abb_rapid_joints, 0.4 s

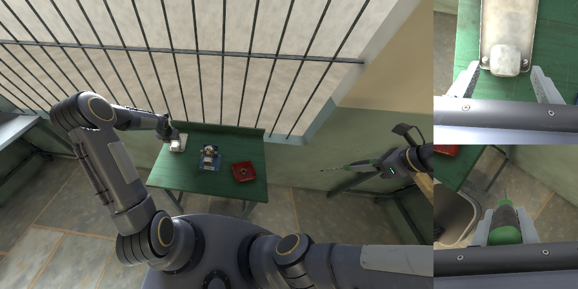R joints 41 0 1 97 11 68 -87, 367 -433 1093, 32 28 -90, 64 -76 0, 29. L joints 19 38 1 95 -34 28 13, 542 349 872, 29 3 -96, 10 -100 0, 70. Torso joints 528. Base. Head 9 52. Camera 47 11 1534, 61 10 -79, 15 -99 0
T_ROB_R: MoveAbsJ [41.3,-0.4,0.7,96.6,10.8,67.8,-86.9], vmax, fine, tool0;
T_ROB_R: g_MoveTo 28.8;
T_ROB_L: MoveAbsJ [18.6,37.7,1.4,95.2,-34.1,27.7,12.6], vmax, fine, tool0;
T_ROB_L: g_MoveTo 69.5;
Set_torso [527.6];
Set_base [0.0,0.0,0.0];
Set_head [8.9,52.0];

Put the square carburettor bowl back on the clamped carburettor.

T_ROB_R: MoveAbsJ [41.3,-0.4,0.7,96.5,10.8,67.8,-86.9], vmax, fine, tool0;
T_ROB_R: g_MoveTo 18.9;
T_ROB_L: MoveAbsJ [17.5,41.3,-0.9,94.0,-35.3,25.0,14.5], vmax, fine, tool0;
Set_base [-0.1,-0.2,0.0];
